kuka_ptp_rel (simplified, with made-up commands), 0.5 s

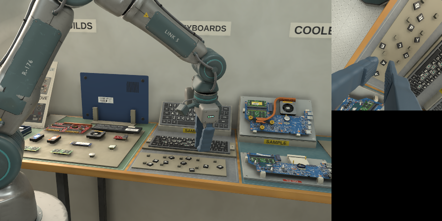R joints 32 22 103 13 52 3, 511 -246 88, 15 12 -98, 66 72 19, 18. Torso joints 27. Base. Camera -217 -658 427, 77 58 -27, 60 -80 2

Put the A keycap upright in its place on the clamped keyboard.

PTP_REL {A1 -3.35, A2 8.59, A3 -7.64, A4 -5.93, A5 5.03, A6 -38.14}
